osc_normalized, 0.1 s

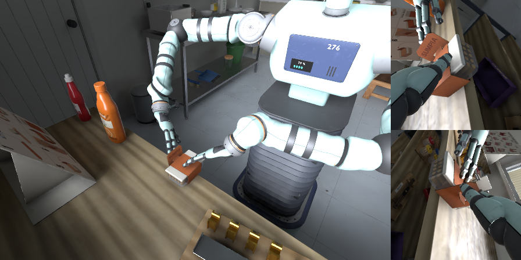R 513 -338 757, 38 -1 -93, 45 88 17, 24, tips 47 87 62, 22 120 81, 4 129 86. L 514 -125 752, 22 8 -97, -38 92 -1, 25, tips 47 -87 62, 22 -121 81, 3 -129 85. Camera 870 90 1258, -61 -48 -63, -61 79 -2

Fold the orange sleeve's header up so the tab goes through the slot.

[0.003, 0.017, 0.003, 0.000, 0.000, 0.000, 0.39, 0.000, 0.000, 0.000, 0.000, 0.000, 0.000, 0.000, 0.000, 0.000, 0.000, 0.000, 0.000, 0.000, 0.000, 0.000, 0.39, 0.000, 0.000, 0.000, 0.000, 0.000, 0.000, 0.000, 0.000, 0.000]
